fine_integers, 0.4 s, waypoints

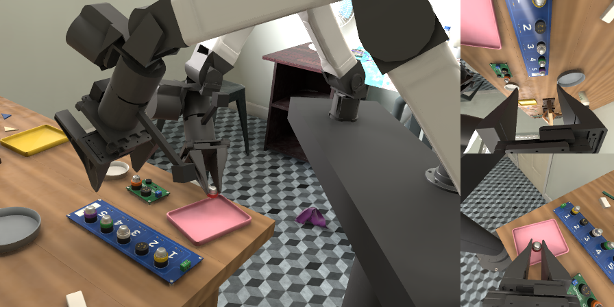R 385 7 835, -15 70 -70, 97 22 2, 19. L 534 66 888, 39 -34 -85, 64 77 -1, 75. Camera 427 623 1212, -10 -89 -45, -99 7 8
38509,667,83520,-15217,-19242,-6554,1875,53410,6569,88796,8896,24605,-2673,7500

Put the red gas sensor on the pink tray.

38566,641,83590,-15194,-19251,-6630,883,51751,7760,89840,8961,24711,-2682,7500
